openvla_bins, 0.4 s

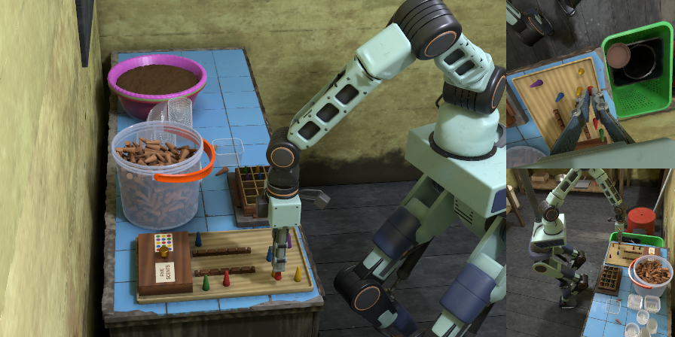R 54 197 1603, -3 84 54, 14 54 -83, 7. Base. Camera 1109, 3 -84 -54

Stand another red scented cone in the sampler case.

124 80 157 128 128 128 7 128 128 128
